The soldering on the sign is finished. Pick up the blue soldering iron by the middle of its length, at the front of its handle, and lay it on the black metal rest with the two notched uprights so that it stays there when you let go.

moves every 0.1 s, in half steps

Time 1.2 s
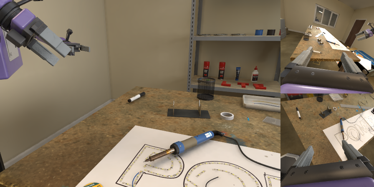C519 R449521388564573522562467429094e357539352 L422529526576507435436491424094e312502603

R500500500500500500496
R519504497499502503500
R552512492501504504491
R587522486500506507500
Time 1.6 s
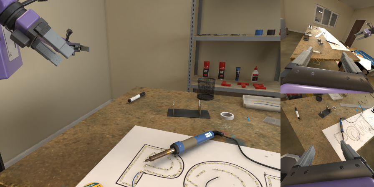C519 R451522387564574522562467428085e359537351 L422529526576507435436491424094e312502603

R611532479499506510495
R623538476499508510500
R625544475499508510495
R623548476499510510500
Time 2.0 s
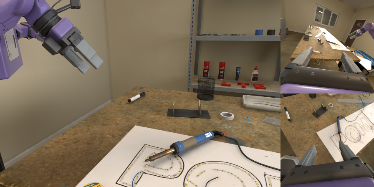C519 R470528384560578519561471426075e371530348 L423529526576507435436491424094e312502603

R622552477499510510495
R622556477499510510500
R620560475499508510495
R619564476499508510500
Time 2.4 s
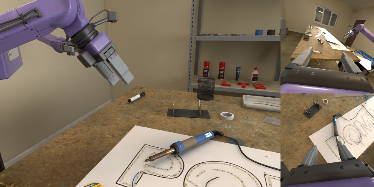C519 R493538380555582516559476423065e385520347 L422529526576507435436491424094e312502603

R614568477499508510495
R611574479499510510500
R608578481499510510500
R603582485498510508500
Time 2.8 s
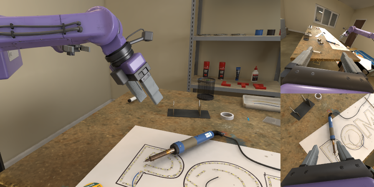C519 R511551376549586514557480420060e400505352 L422529526576507435436491424094e312502603

R595586487498510508500
R582584493500508507500
R565580500500508507497
R544560502501504504497
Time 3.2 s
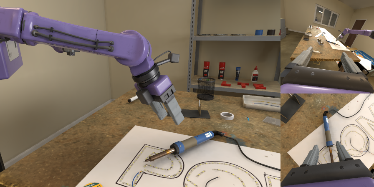C519 R524564375545589511554483418057e416497364 L423529526576507435436490424094e312502603

R524534503
hold
hold
hold
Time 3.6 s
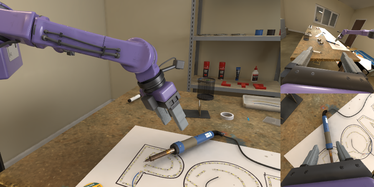C519 R526567375545589511554483417057e420498368 L422529526576507435436491424094e312502603

hold
hold
hold
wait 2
R500504500500502500497
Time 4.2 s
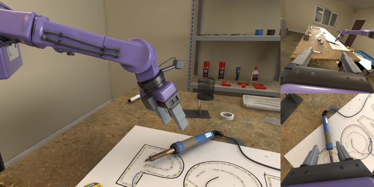C519 R526567376545589511554483417057e420498368 L422529526576507435436491424094e312502603

R510518501
R522538500
R530552502
R533560502500498500496
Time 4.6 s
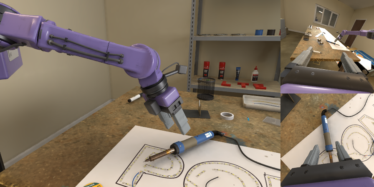C519 R529572376545589511553483417054e423500372 L422529526576507435436491424094e312502603

R531556503
R527550504
R522542504
R518534505
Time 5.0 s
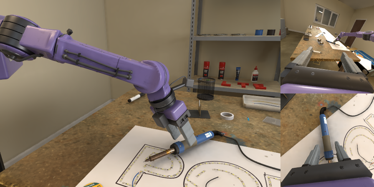C519 R533580376545589511554483418050e429508380 L423529526576507435436491424094e312502603

R515528504
R509520503
R506512501
hold
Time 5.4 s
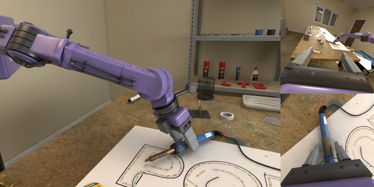C519 R536585377545589511554483418050e431512385 L423529526576507435436491424094e312502603

hold
R500500500500502500492
R500500500
hold
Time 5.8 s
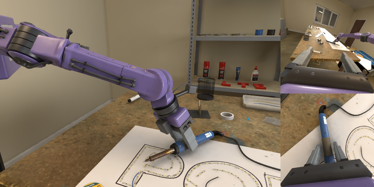C519 R536585377545589511553483417042e432513385 L422529526576507435436491424094e312502603

hold
R500500500499500498460
R500500500500500500460
R500500500500500500490
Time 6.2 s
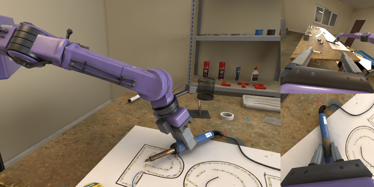C519 R536585377545589510553482417028e431512385 L422529526576507435436491424094e312502603

R500500500500500500490
R500500500500498500490
hold
hold
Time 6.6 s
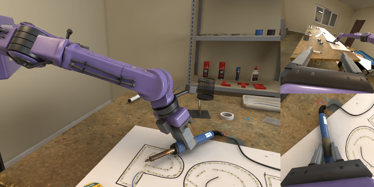C519 R536585377545589511554483417028e432513385 L422529526576507435436491424094e312502603

hold
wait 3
R499466503502504499500
R501432509502508499500
R505396526507518500500
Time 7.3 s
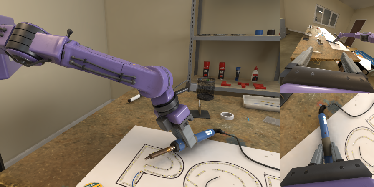C519 R536581377545588510552483417028e431509383 L423529526576507435436490424094e312502603

R505384547512526499500
R509392575517534501500
R513410599517536501500
R516436619517536501500
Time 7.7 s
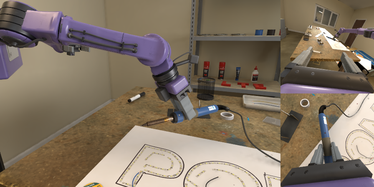C519 R537563387547588510537490408028e429498381 L422529526576507435436491424094e312502603

R517456630517536501500
R518474635517538501500
R517486638517538501500
R517498638517538501500
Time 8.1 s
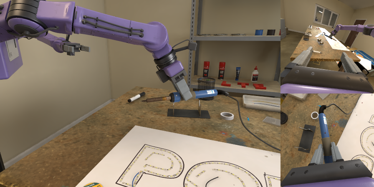C519 R540558409548587508517499401028e433493390 L423529526576507435436491424094e312502603

R517508638516536499500
R518518632516536499500
R517528623516536499500
R513540602514532500500
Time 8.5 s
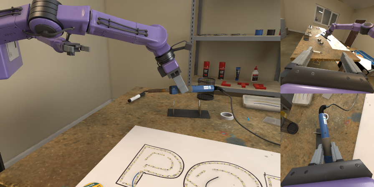C519 R543559429549587505498507400028e437495405 L423529526576507435436491424094e312502603

R509546578512526499500
R505536544509516499500
hold
R501504504
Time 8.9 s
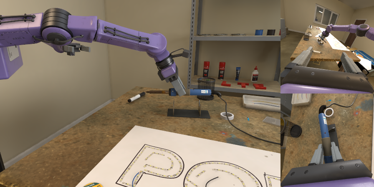C519 R545566442550586504484514402028e439501415 L423529526576507435436490424094e312502603

hold
hold
hold
R501516497498500501500
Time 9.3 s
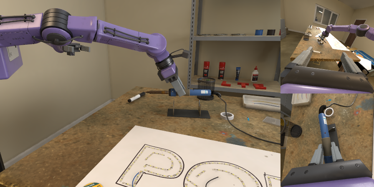C519 R545567442550586504484515402028e439501415 L423529526576507435436491424094e312502603

R499532496499502503500
R498544497501502504500
R499544498
R498538501
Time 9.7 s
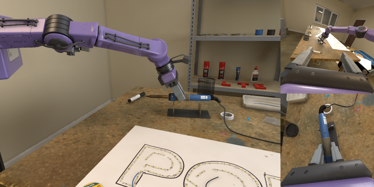C519 R545573441548587504483514403028e439506417 L423529526576507435436491424094e312502603

R500532500
R500522500500500500500
R500516500
hold
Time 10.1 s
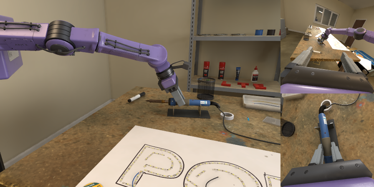C519 R544577441548588504482514403028e439509419 L423529526576507435436491424094e312502603

hold
hold
R499502498499500503530
hold
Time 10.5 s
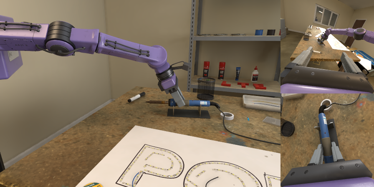C519 R544578441548587504483514403045e439510419 L422529526576507435436491424094e312502603

R500500500
R500500500500500500500
R498496501
R490480499
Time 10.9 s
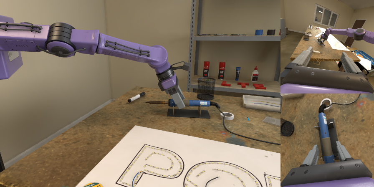C519 R544578441548588504482514403058e439511420 L422529526576507435436491424094e312502603

R479460497
R463436496
R450422493e486390428
R442418493
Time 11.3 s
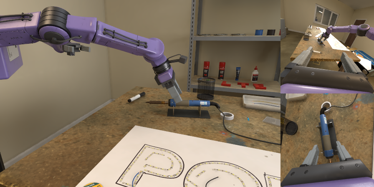C519 R540570441548588504482514403058e438497410 L423529526576507435436491424094e312502603

R442422493
R448432494
R458444494
R472464497
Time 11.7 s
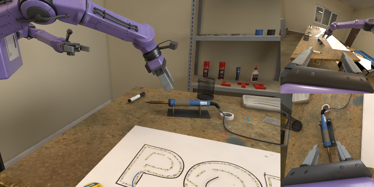C519 R531557440548587504483514403058e434483401 L422529526576507435436491424094e312502603

R486482497
hold
hold
hold
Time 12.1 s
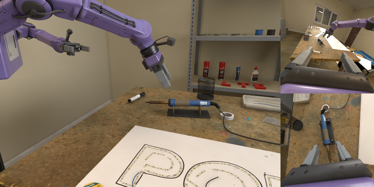C519 R529555439548588504482514403058e432481399 L423529526576507435436491424094e312502603

hold
hold
hold
hold
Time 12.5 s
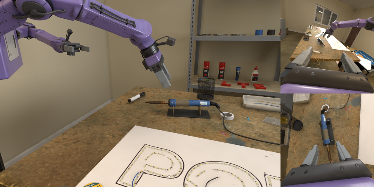C519 R529555439548588504482514403058e433481399 L422529526576507435436491424094e312502603

hold
hold
hold
hold
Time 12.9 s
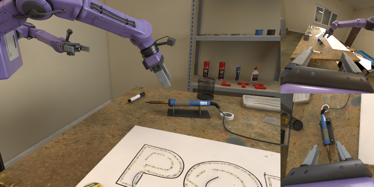C519 R529555439548588504482514403058e433481399 L423529526576507435436491424094e312502603

done
